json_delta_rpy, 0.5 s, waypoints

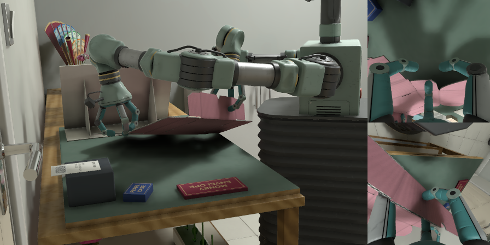R 308 175 140, -8 41 -91, -17 89 42, 32, tips 0 -46 149, -1 -6 130, -21 3 129. L 565 404 115, -16 -3 -99, 97 18 -16, 45, tips 0 31 132, 26 -15 132, -26 -15 132. Base. Camera -23 1551 439, 32 -92 -23, -95 -32 -4

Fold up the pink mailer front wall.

{"right": {"position": {"x": 0.3, "y": -31.6, "z": -40.0}, "rotation": {"roll": -12.0, "pitch": -10.2, "yaw": 9.1}, "thumb": {"thumb_x": 0.0, "thumb_y": 0.8, "thumb_z": 0.2}, "index": {"index_x": -16.4, "index_y": -4.6, "index_z": -15.6}, "middle": {"middle_x": 14.0, "middle_y": 1.3, "middle_z": -7.4}}, "left": {"position": {"x": -0.5, "y": -0.8, "z": -0.7}, "grip": 0.32, "thumb": {"thumb_x": 0.0, "thumb_y": 0.1, "thumb_z": -0.4}, "index": {"index_x": 0.7, "index_y": 0.2, "index_z": 0.5}, "middle": {"middle_x": -0.9, "middle_y": -0.1, "middle_z": 0.1}}, "base": {"forward": 0.1, "left": 0.0, "turn_left": 0.0}}
